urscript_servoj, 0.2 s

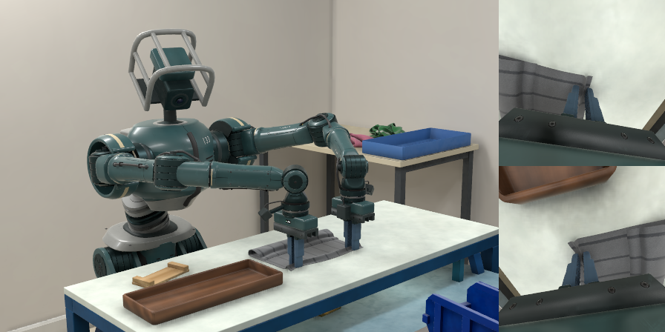R joints 97 3 -100 51 -79 86 -42, 578 -17 14, 1 0 -100, -100 1 -1, 8. L joints 105 25 -116 65 -68 79 -56, 583 183 14, 0 -1 -100, 100 -2 0, 13. Torso joints 264. Base. Camera 1808 -1199 622, -75 63 -21, 65 76 -2
servoj([1.6883, 0.0440, -1.7503, 0.8848, -1.3771, 1.5077, -0.7352]) # right
rq_move(236) # right
servoj([1.8401, 0.4291, -2.0207, 1.1379, -1.1935, 1.3741, -0.9746]) # left
rq_move(224) # left
set_torso([0.264])
set_base([0.000, 0.000, 0.0000])

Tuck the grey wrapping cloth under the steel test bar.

servoj([1.6841, 0.0432, -1.7536, 0.8898, -1.3754, 1.5132, -0.7300]) # right
rq_move(247) # right
servoj([1.8383, 0.4399, -2.0248, 1.1606, -1.1957, 1.3703, -0.9647]) # left
rq_move(241) # left
